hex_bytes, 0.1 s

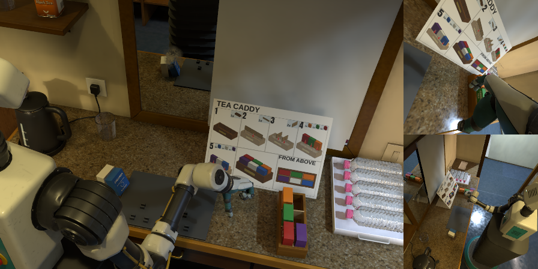R 151 1101 864, 25 95 -19, 62 -1 78, 82, tips 15 -2 124, 24 95 125, 6 95 125, -10 40 66, -21 39 59. Base. Camera 1230, 2 68 73, 100 -3 0

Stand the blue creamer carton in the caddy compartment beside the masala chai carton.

8867C17C58207F385A256800800800800800800800800800800800800800800800800800800
